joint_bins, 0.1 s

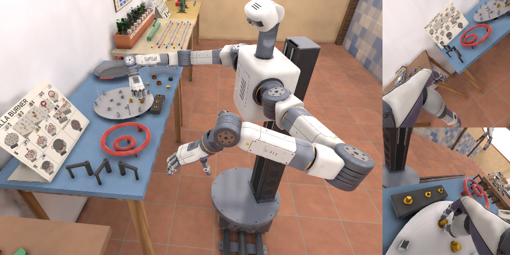R joints 70 40 -61 49 105 -99 -98, 607 -328 49, 0 0 -100, -27 96 0, 0, tips 6 37 125, 23 56 125, 7 45 69, -10 42 62, -21 41 56. L joints 76 100 -60 121 99 -66 3, 420 410 223, 0 0 -100, -94 34 0, 96, tips 15 12 123, 21 -106 124, 4 -106 125, -13 -107 122, -28 -104 102. Torso joints 621. Base. Camera 489 931 819, -11 -77 -63, -99 14 -1

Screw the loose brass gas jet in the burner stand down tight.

128 128 128 128 128 128 128 0 128 128 128 127 128 128 128 128 128 128 128 128 128 128 128 128 128 128 128 128 128 128 255 128 128 128 128 128 128 128 128 128 128 128 128 128 128 128 128 128 128 128
